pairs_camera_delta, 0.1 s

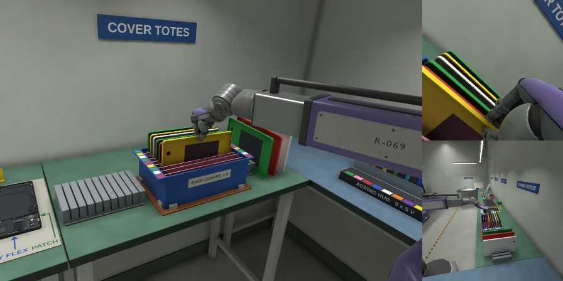R -37 -13 946, -10 78 62, -43 -60 68, 0, tips 15 41 121, 24 53 121, 7 54 123, -8 29 64, -17 31 57. Base. Camera 539, 9 -92 -38

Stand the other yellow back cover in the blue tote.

position x=-1 y=+12 z=+5 rotation rx=+0.0 ry=+0.0 rz=-0.1 thumb thumb_x=+2 thumb_y=+15 thumb_z=-6 index index_x=-2 index_y=-6 index_z=-2 middle middle_x=-1 middle_y=-8 middle_z=-4 ring ring_x=+0 ring_y=+0 ring_z=-2 little little_x=+1 little_y=+0 little_z=+1 | base forward=+0 left=+0 turn_left=+0.0
